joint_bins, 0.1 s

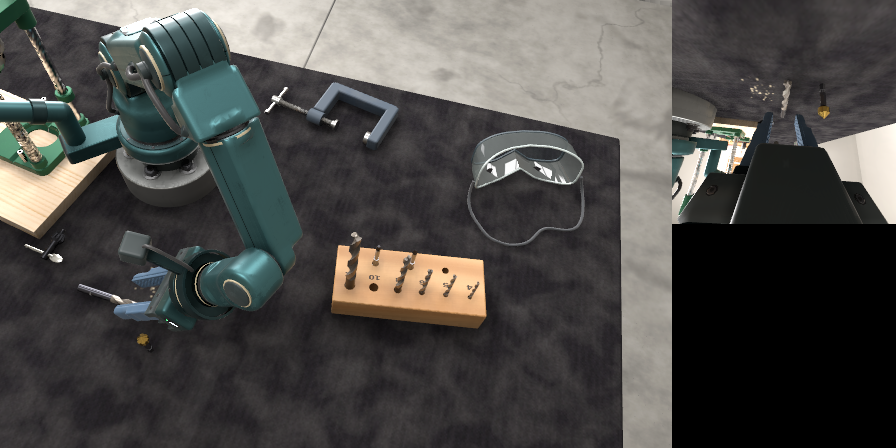R joints -6 47 99 -26 76 -20, 201 -115 44, -54 -49 -68, 68 -74 -1, 32. Camera 546 -55 644, -45 29 -84, 49 87 4

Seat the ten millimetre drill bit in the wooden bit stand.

128 128 128 128 128 128 103
